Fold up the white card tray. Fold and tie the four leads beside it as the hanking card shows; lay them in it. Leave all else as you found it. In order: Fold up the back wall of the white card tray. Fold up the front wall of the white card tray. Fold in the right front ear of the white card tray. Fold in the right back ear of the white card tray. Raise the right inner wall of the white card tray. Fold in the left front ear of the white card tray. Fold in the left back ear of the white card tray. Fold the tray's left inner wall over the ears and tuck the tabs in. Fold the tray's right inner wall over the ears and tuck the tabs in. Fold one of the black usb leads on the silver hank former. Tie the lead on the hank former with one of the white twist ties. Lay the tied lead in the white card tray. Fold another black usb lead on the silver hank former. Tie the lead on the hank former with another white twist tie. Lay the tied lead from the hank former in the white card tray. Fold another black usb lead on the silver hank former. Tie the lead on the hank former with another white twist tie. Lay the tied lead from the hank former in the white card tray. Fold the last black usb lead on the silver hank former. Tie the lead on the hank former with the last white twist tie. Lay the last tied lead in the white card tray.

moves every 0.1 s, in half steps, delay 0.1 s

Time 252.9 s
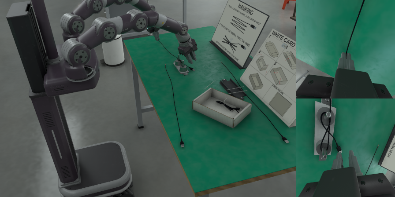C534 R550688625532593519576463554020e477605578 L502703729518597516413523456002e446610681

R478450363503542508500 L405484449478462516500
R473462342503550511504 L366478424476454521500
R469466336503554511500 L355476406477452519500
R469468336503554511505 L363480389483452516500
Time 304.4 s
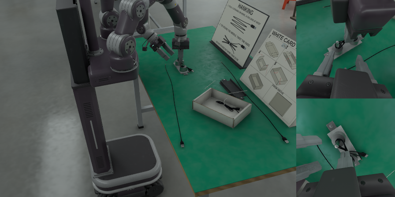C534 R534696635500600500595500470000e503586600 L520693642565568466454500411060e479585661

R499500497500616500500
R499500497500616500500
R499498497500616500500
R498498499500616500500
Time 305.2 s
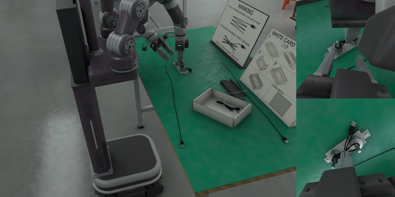C534 R534696635500600500460500408000e503586600 L520693642565568466454500411060e479585661

R499498497500616500500
R499498497500616500500
R499498497500608500500
R499498497500570500500
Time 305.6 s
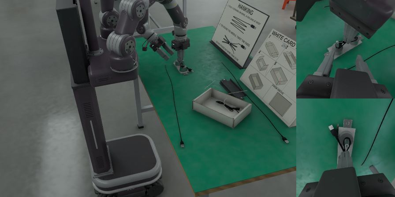C534 R534696635500600500406500467000e503586600 L520693642565568466454500411060e479585661

hold
R498498499500504500500
hold
R499500497500500500517
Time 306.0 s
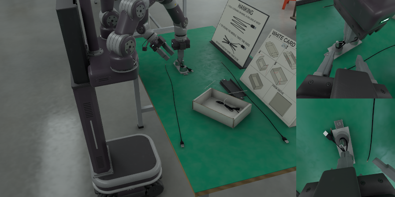C534 R534696635500600500402500478000e503586600 L520693642565568466454500411060e479585661

hold
hold
hold
R498498499500500500517
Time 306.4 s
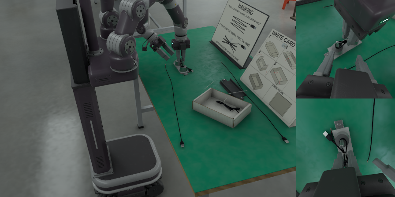C534 R534696635500600500402500478017e503587600 L520693642565568466454500411060e479585661

hold
R498500499
R500516500501496498500
R500532500501492498483
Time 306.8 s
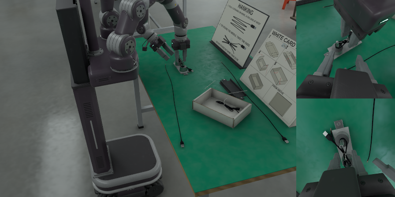C534 R534697635500600500403500477034e504587601 L520693642565568466454500411060e479585661

R501526498500494500500
hold
hold
hold
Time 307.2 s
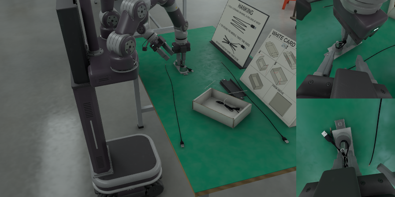C534 R535701635500600500403500475017e505590602 L520693642565568466454500411060e479585661

R498498499500500500491
R498498499500500500483
hold
hold
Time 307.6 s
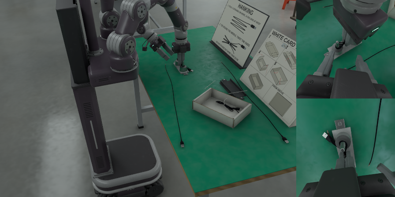C534 R535701635500600500403500475005e505590602 L520693642565568466454500411060e479585661

hold
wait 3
R498494499 L497494532529488506496
R498488499 L496488565557476511500
R497484496e496496498 L491480579569472515500e461452440
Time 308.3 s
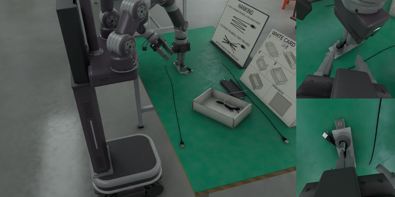C534 R535700635500600500403500475005e504589602 L520693647565573479459511409056e475580656

R497482496e495492493 L489478587554484521500
R501480498 L493478597538496531500
R500478500 L499480607524502537500
R497478501 L501480604514502539500
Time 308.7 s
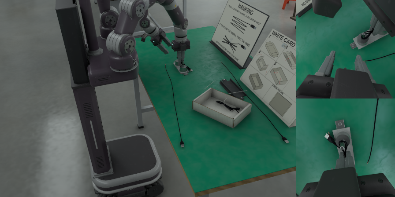C534 R535697635500600500403500475005e503587600 L518689666552585511462535414056e471572656

R498482499 L502482575506502532500
R499488497 L504488540502504521500
R499492497 L504492522501504516500
R499492497 L505492521500502513500
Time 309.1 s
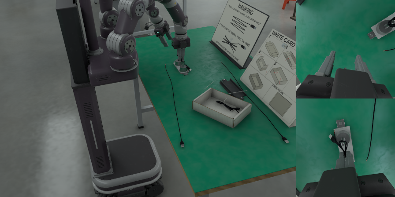C534 R535694635500600500403500475005e503585600 L519686679534593513453529417056e473569660

R498492499 L507488522498502513500
R498492499 L505492521498502513500
R498490499 L510496521498508517500
R498486499 L522496514496518521500
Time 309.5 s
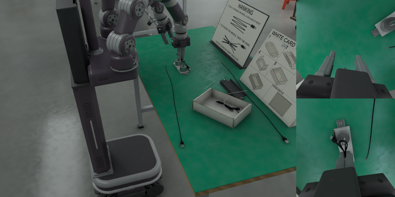C534 R535692635500600500403500475005e502585599 L521685683525596511448523417056e476568663

R499484497 L532494507494528524500
R499478497 L546492508494542529500
R499472497 L557492511493554532500
R498468499 L543494508494542524500
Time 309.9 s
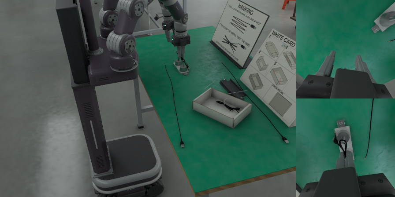C534 R535689635500600500403500475005e501582598 L529684686507600503427507432056e486574667

R497470496 L517498502497518510500
R497478496
L495496497501500498500
R498496499
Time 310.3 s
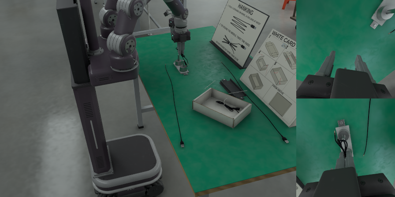C534 R534684635500600500403500475005e500580597 L533684687500600500418500443056e488576668

hold
hold
hold
R505454473
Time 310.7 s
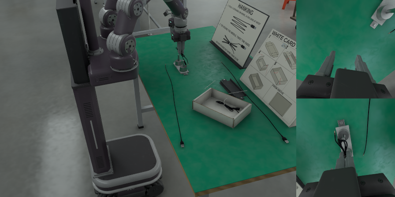C534 R535684635500600500403500475005e500580597 L533684687500600500418500443056e488575668

R512416446500498500500
R525420416498494499500
R535452392496488498500 L499498497
R543478376496484495500
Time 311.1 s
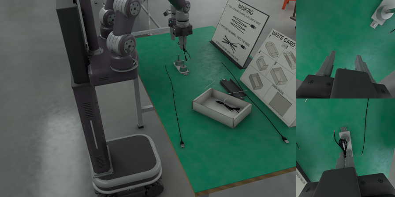C534 R538671623501600500404501472005e497570585 L533684687500600500418500443056e489576668

R547492369496482495500
R548498367496480495500
R549498365496480495500
R549498365495480493500
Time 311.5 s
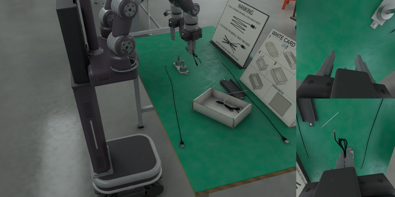C534 R549669596503600499409503460005e500567572 L533684687500600500418500443056e489576668

R549498365495480493500
R551498366495480493500
R551500366494480495500
R549500365494480495500
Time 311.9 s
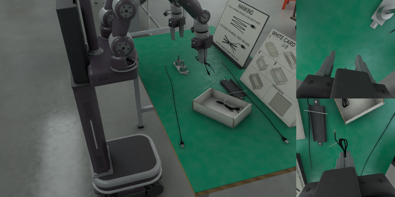C534 R560669569508600498415505447005e504567560 L533684687500600500418500443056e489576668

R549498365495480493500
R551498366496480494500
R550500368496480494500
R546510375496482495500
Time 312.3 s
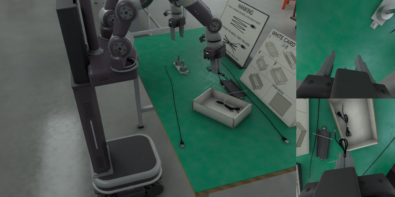C534 R570669542511599497424507435005e510571548 L533684686500600500418500443056e489576668

R541524393496484495500
R529554425497490501500
R517580459501496507500
R500592491501498512500
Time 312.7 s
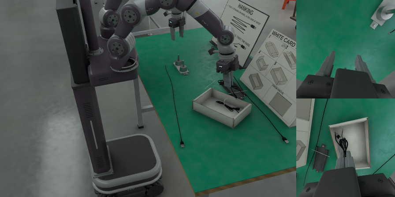C534 R578677523511599498430506429005e519582539 L533684686500600500418500443056e489576668

R486588511501498512500
R471578526502500510500
R466568532504500509500
R470560527504500506500
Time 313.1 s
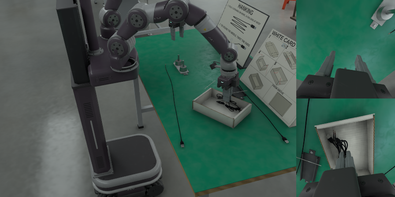C534 R574697526502600499430501429005e524591539 L533684686500600500418500443056e488576668

R482552518501500503514
R491532509
hold
hold
